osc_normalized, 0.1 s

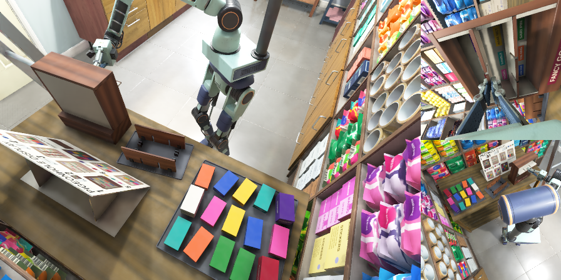R 631 -56 1068, 53 85 0, 0 0 -100, 5. Base. Camera 640 775 1656, -35 -46 -82, -85 52 7

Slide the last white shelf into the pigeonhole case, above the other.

[0.041, 0.035, 0.000, 0.000, 0.000, 0.000, 1.00, 0.000, 0.000, 0.000]
